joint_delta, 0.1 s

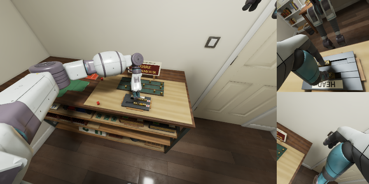R joints 113 56 -55 108 -102 105 -134, 630 -289 583, 0 0 -100, 100 0 0, 119, tips 21 -14 152, 30 130 154, 6 130 155. L joints 88 38 -85 89 112 -96 -106, 602 131 81, 0 1 -100, 93 36 0, 10, tips 21 -37 153, 23 -79 155, 9 -55 90. Torso joints 531. Base. Head 12 47. Camera 153 16 626, 66 14 -74, 20 -98 0

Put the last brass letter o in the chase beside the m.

R500500500501500500500500 L493512521460518570596500t500500500i500500500m500500502 B500500500
